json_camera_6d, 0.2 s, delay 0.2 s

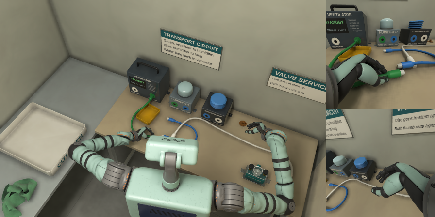R 434 106 1558, -68 18 71, 51 -58 63, 23, tips 13 22 104, 20 57 106, 5 57 105. L -67 167 1825, 72 48 49, -19 83 -53, 10, tips 13 -28 105, 21 -48 106, 6 -53 106. Base. Camera 1569, -3 -60 -80
{"right": {"position": [0.434, 0.106, 1.558], "rotation": [-0.524, -0.796, -0.302, 0.513, -0.579, 0.634], "gripper": 0.023, "thumb": [0.013, 0.022, 0.104], "index": [0.020, 0.057, 0.106], "middle": [0.005, 0.057, 0.105]}, "left": {"position": [-0.067, 0.167, 1.825], "rotation": [0.662, -0.284, -0.693, -0.194, 0.829, -0.525], "gripper": 0.010, "thumb": [0.013, -0.028, 0.105], "index": [0.021, -0.048, 0.106], "middle": [0.006, -0.053, 0.106]}, "base": [0.000, 0.000, 0.000]}

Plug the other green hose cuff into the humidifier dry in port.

{"right": {"position": [0.434, 0.106, 1.558], "rotation": [-0.524, -0.796, -0.303, 0.513, -0.579, 0.634], "gripper": 0.023, "thumb": [0.013, 0.022, 0.105], "index": [0.020, 0.057, 0.106], "middle": [0.005, 0.057, 0.105]}, "left": {"position": [-0.068, 0.169, 1.826], "rotation": [0.663, -0.287, -0.691, -0.194, 0.826, -0.530], "gripper": 0.000, "thumb": [0.013, -0.036, 0.104], "index": [0.020, -0.049, 0.106], "middle": [0.006, -0.046, 0.105]}, "base": [0.000, 0.000, 0.000]}
